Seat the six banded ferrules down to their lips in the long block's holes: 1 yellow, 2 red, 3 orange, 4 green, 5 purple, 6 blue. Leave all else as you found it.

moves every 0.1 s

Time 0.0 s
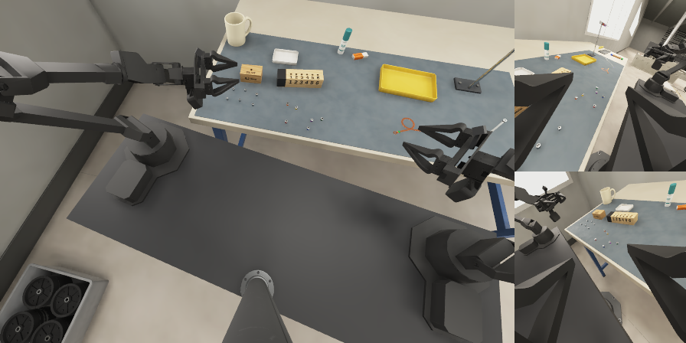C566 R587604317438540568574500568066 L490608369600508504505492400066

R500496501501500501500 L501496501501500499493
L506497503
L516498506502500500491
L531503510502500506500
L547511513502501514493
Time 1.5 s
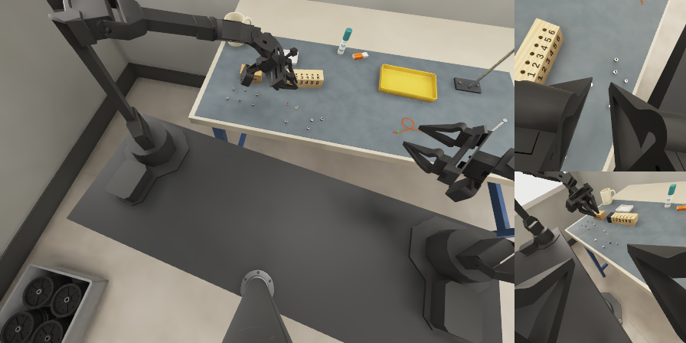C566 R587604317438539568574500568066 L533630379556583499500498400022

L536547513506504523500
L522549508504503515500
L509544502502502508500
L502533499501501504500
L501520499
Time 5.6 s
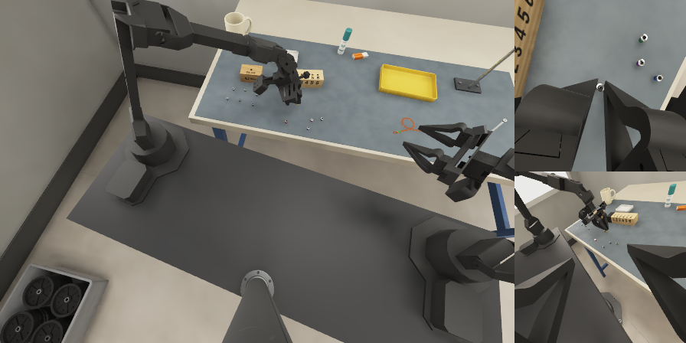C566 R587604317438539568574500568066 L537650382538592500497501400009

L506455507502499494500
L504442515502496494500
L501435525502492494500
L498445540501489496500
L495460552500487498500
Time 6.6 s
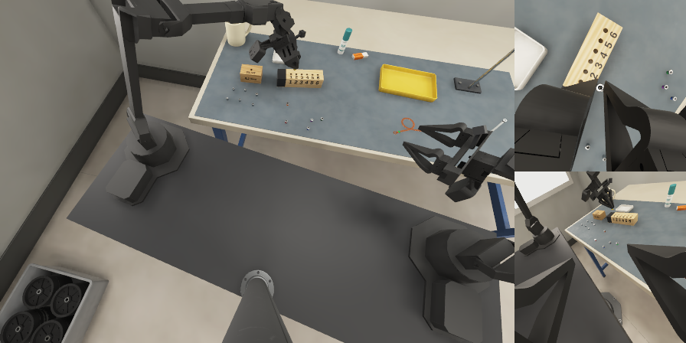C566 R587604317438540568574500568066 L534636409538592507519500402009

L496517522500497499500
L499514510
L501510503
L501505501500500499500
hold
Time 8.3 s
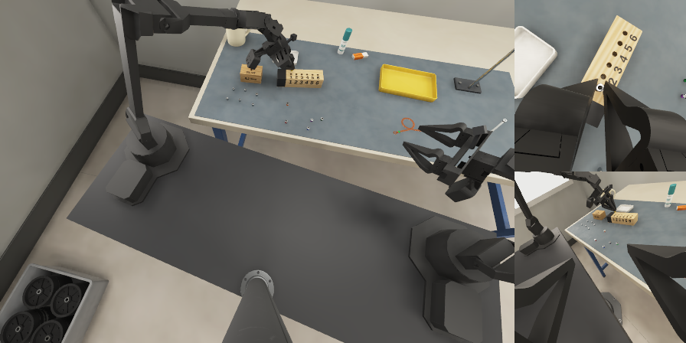C566 R588604317438540568574500568066 L533643413551586508518498402009

L501496501501499494500
L501498501501499497500
L501497502
L501497502
hold
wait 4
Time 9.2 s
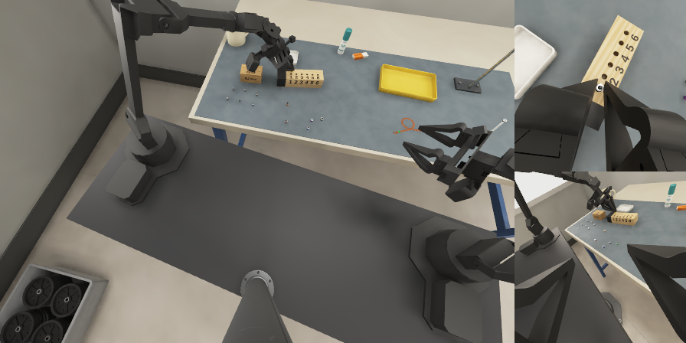C566 R588604317438540568574500568066 L533644413553585508519498402009

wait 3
L500499501
L500501500
L500502500
L500502501
L501502501
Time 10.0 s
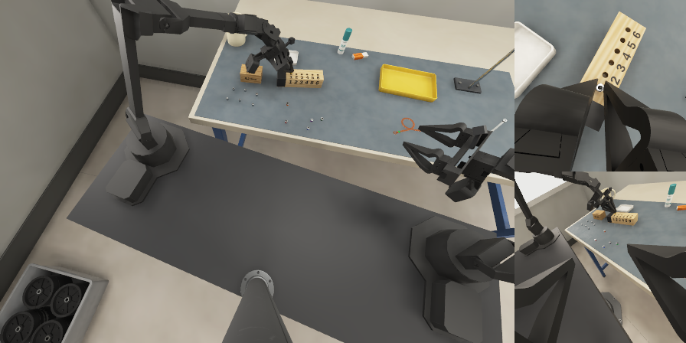C566 R588604317438540568574500568066 L533646413553585508519498402009

L501502501
L500502501
L500502500
hold
hold
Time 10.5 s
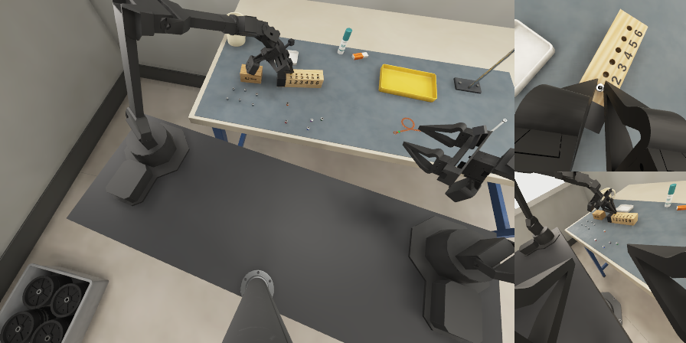C566 R587604317438540568574500568066 L533647413553584508519498402009

hold
hold
L500499501
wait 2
L500499501500500500510
L500498501500500499508
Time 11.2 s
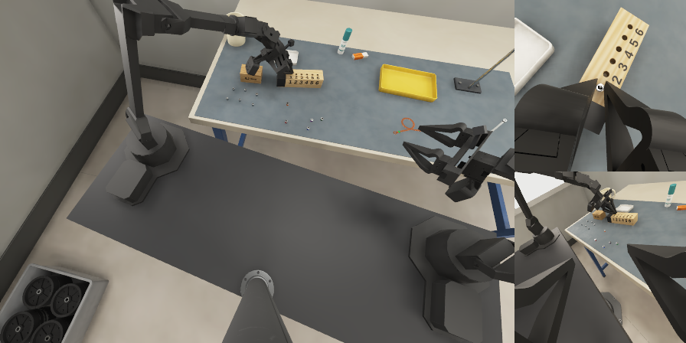C566 R587604317438540568574500568066 L533647413553584508519498402019

hold
hold
L500489502502500498500
L501474503503500496500
L502465499504500495500
L501460492
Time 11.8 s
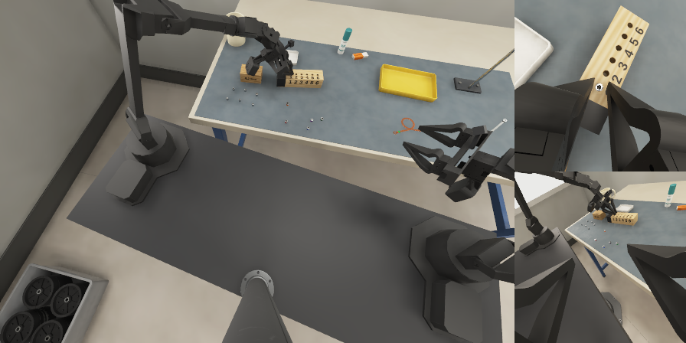C566 R588604317438540568574500568066 L533647413553584508519498402017

L500459480504502497505
L498465463503506500500
L497471450503509502500
L496474440502512504500
L495477436502514505500
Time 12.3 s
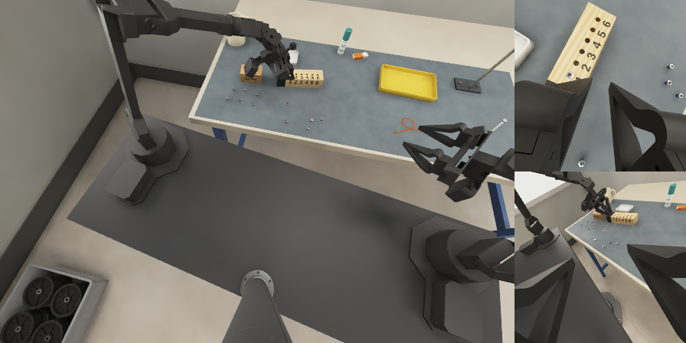C566 R588604317438540568574500568066 L532642400550586505512499401022

L494479434502515506500
L494483434502515507500
L494487434502514506500
L494499440502512505500
L494516451501510504500
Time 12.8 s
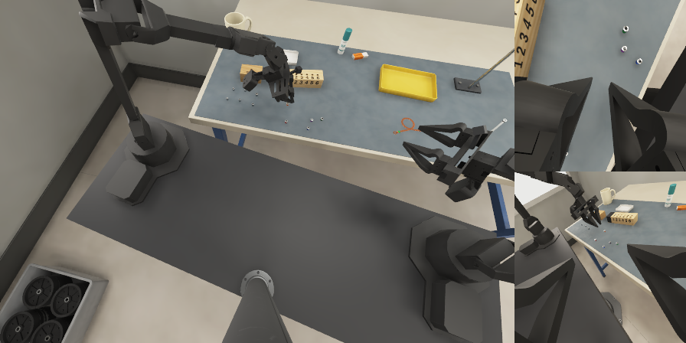C566 R588604317438540568574500568066 L529643375539592497493499400022

L495525465500507503500
L496525480
L497524490
L498517496
L499510498
